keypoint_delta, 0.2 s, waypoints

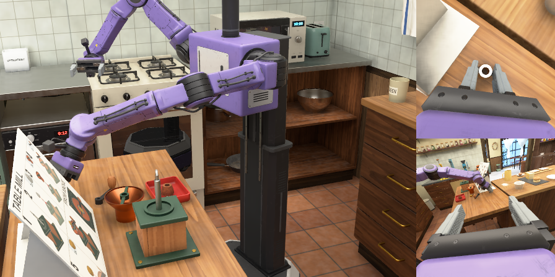R -476 408 1768, 7 7 -99, -100 -1 -7, 94. L -455 621 1164, -44 79 -42, -69 0 73, 33. Base. Camera 650, -1 36 93, 100 2 0

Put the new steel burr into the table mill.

R500499499 L500478500506501493493501507 B500500500
